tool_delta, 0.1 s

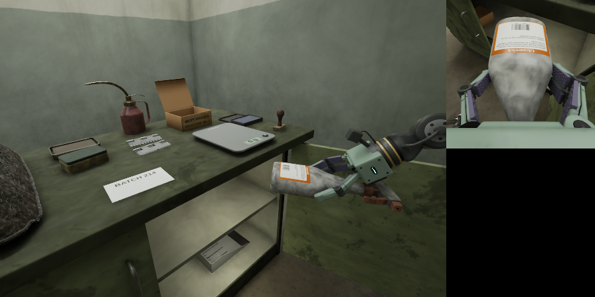R 219 302 470, -78 59 21, 27 0 96, 101. Camera 824, -1 39 92, 100 4 0

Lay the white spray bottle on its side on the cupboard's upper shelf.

R484500511500501500491
